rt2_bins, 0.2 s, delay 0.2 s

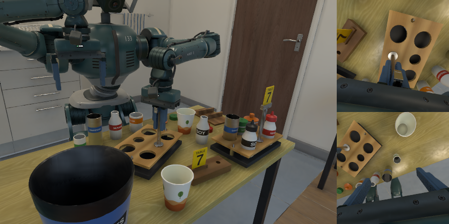R 374 -185 968, 0 0 -100, 0 -100 0, 110. L 477 19 838, 0 0 -100, -84 -54 0, 12. Base. Camera 1054 -315 1155, -78 49 -37, 52 86 5

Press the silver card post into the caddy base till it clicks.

0 126 132 126 128 128 128 0 128 128 132 128 128 128 190 128 128 128
